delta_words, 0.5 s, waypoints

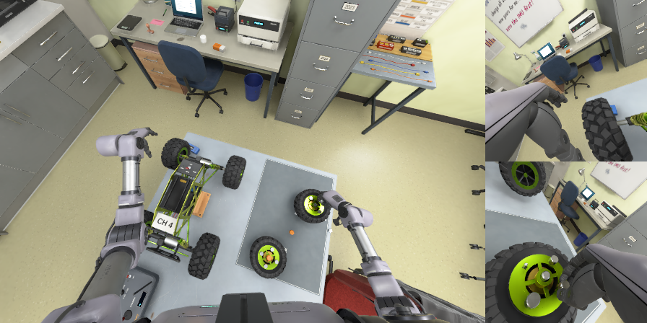R 436 912 117, 0 100 -2, -38 1 92, 10, tips 15 34 124, 22 59 125, 5 59 125, -12 43 56, -28 40 51. L -440 700 361, 0 100 0, 4 0 -100, 96, tips 15 12 123, 26 -105 124, 5 -106 125, -16 -106 122, -40 -102 103. Base. Camera 1773, 0 93 36, 100 0 0

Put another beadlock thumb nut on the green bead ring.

R left 1 down 1 away 2 tipaway 1 cw 47 tipright 1 close 10t502516495i499493497m500492497r500500500l500500500 L right 0 B500500500
